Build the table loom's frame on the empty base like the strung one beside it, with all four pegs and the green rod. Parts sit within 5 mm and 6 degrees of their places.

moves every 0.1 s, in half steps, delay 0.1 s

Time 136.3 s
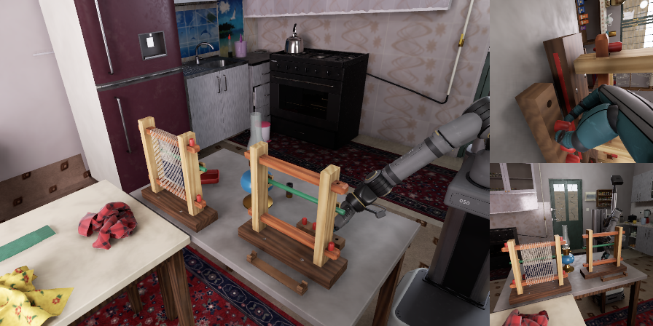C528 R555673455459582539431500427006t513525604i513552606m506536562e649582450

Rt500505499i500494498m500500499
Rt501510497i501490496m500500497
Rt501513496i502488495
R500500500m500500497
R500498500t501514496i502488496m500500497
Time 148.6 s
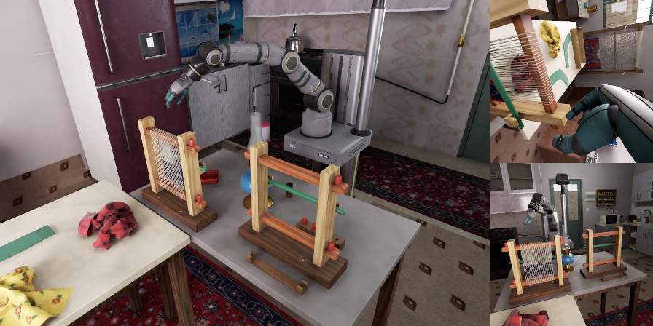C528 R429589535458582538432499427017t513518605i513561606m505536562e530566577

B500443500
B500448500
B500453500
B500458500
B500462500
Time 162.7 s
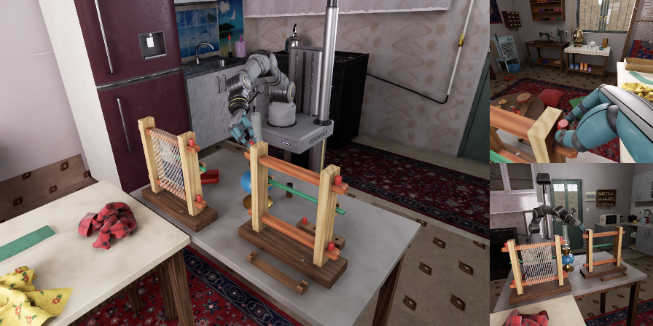C528 R498602470551572453431501427005t513526604i513549605m505538553e514572585

R497518497
R496518499
R496514499
R496510499
hold
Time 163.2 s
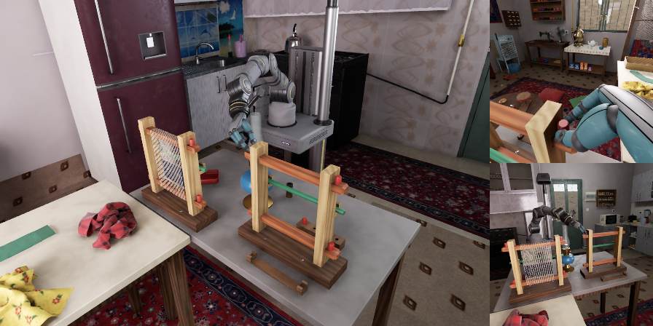C528 R498605470551572453431501427005t513526604i513549605m505538553e513572585

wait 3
Rt500507498i501494498
Rt499500500i500499500
Rt500499500i500501500
Rt500498500i500502500
Rt500498500i500502500
Rt500497500i499503500
Rt500493500i499509500m500499503
Rt500495500m500498504
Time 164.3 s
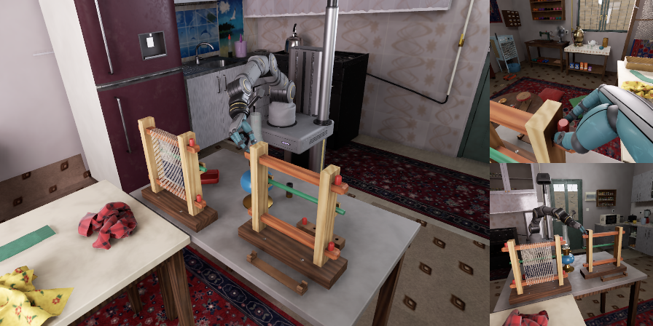C528 R498606470551572453431501427009t513523604i513552606m505538553e513573585

Rt500497500m500499507
Rm500500504
Rm500500503
Rm500500502
R492500501m500500503
R486494507m500500502
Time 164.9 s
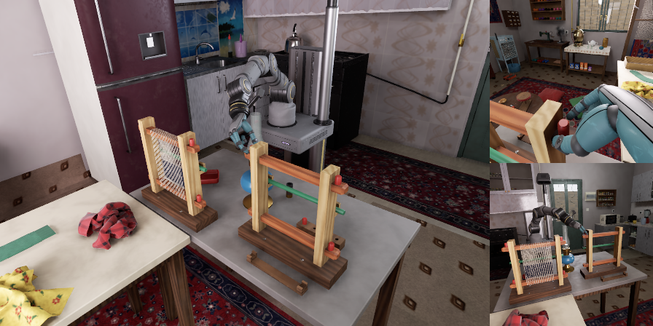C528 R498606470551572453431501427017t513518604i512560606m505536559e513573585

R480484514m500500502
R473476521
R484470524498502496500
R511468521495506493500m500501501
R553470512492510488500
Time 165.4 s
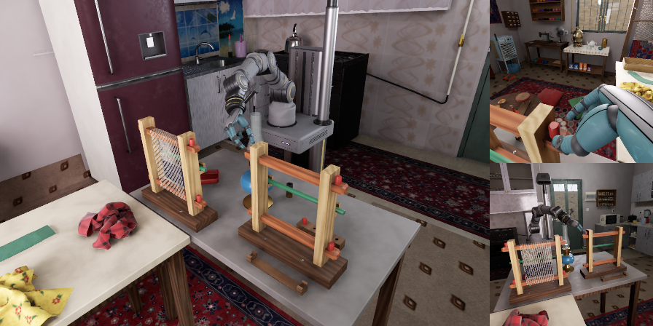C528 R495602473551571453431501427017t513518605i512560606m505536562e512570588

R601472504489514482500
R633482495489518479500
R645496490490520478500
R635522489492520479500
R616554490492518482500
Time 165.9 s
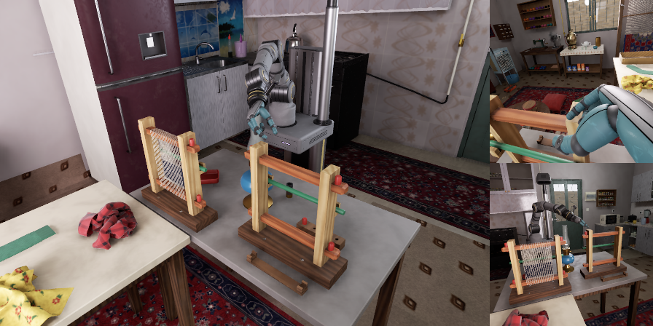C528 R515596473554562443424505435017t513518605i512560606m505537563e523561594

R590590492493518486500
R569624494494516489500
R549646496497516492500
R532660497497514492500
R521664497497512495500
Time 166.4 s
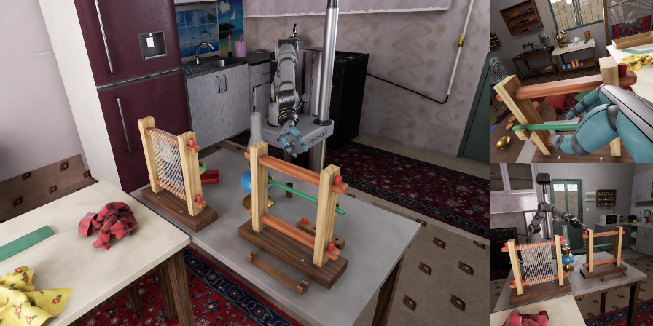C528 R535614471552553433417510444017t513518605i512560606m505537563e536561590

R513666498498512496500e541558448
R510662498499510499500e544566448
R508650497499510499500
R505632497499508499500
R503612497499508499500
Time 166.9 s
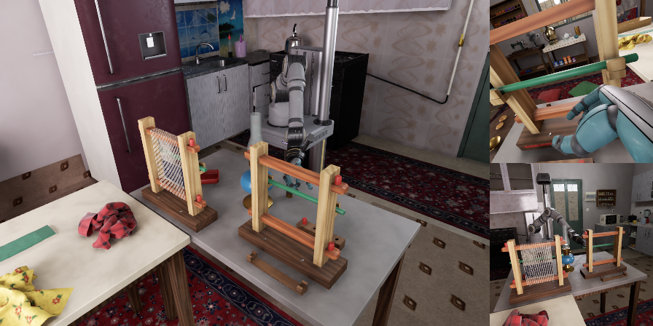C528 R539650471547550428413512452017t513518605i512560606m505537563e544578576

R500586497499506499500
R501562499
R500540500
R499522499500502500500
hold
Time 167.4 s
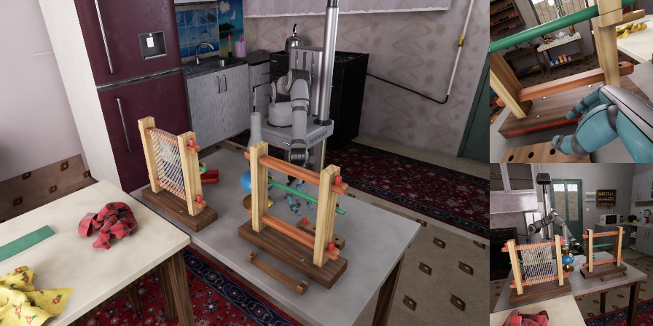C528 R540664470545549426412512455017t513518605i512560606m505537563e545586572

hold
hold
R496510502501500499500t500499500i501501500
R496518502
R495530503
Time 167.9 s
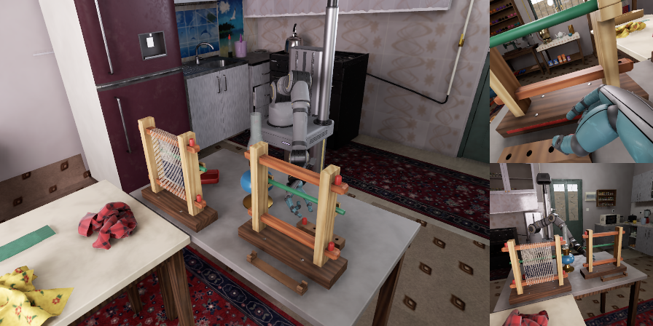C528 R540666471545550426411512455018t513518604i513561606m505537563e545588572

R496536502
R497538500
R497534500
R497526500
R497518500
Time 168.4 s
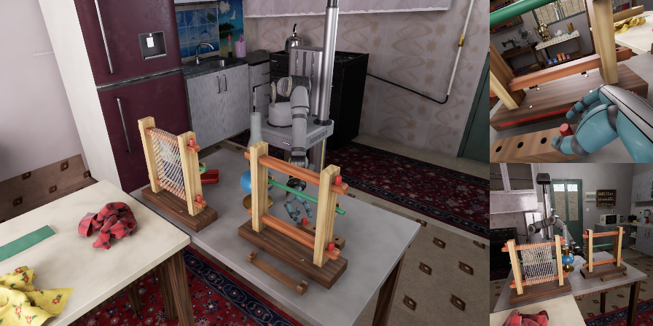C528 R539672471545550426411513455019t513517604i513561606m505537563e545591570

hold
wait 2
Rt500503500i499496500
Rt500505500i499494500
Rt500505500
Rt500505500i500493500
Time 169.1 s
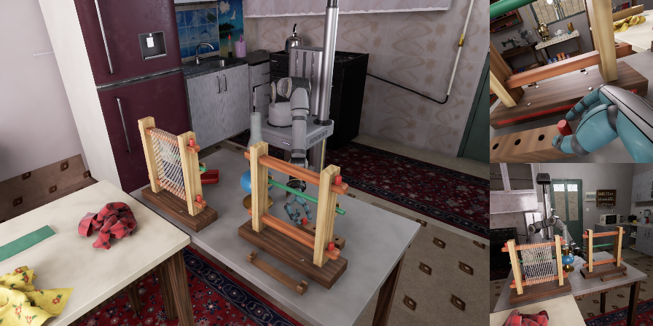C528 R540674471545550426411513455015t513519605i513559606m505537563e545593570

Rt500504500i501493500
Rt500504500i501493500
Rt500504500i501493500
Rt500501500i501496500
Rt500505499i501493498m500500499
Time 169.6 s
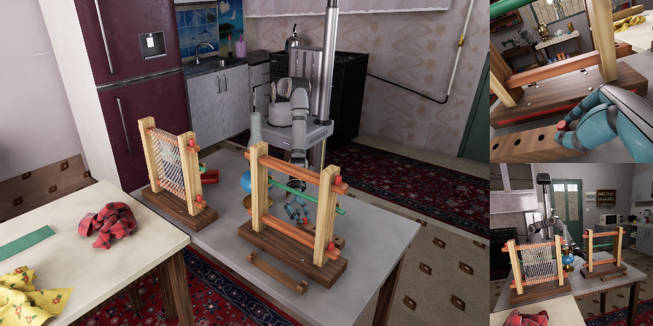C528 R540674471545550426411513455006t513524605i513551606m505537563e545593570

Rt501510497i502489496m500500497
Rt501513496i502488495
R499500499m500500497
R497496500t501514496i502487495m500500497
R496490499
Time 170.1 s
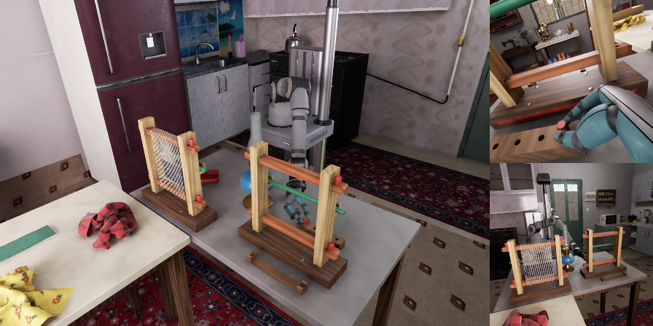C528 R540674471545550426411513455004t513525604i514549606m505537560e545593570

R496484499m500500497
R497476497
R499470499
R497468500i501486495m500500498
R497468500
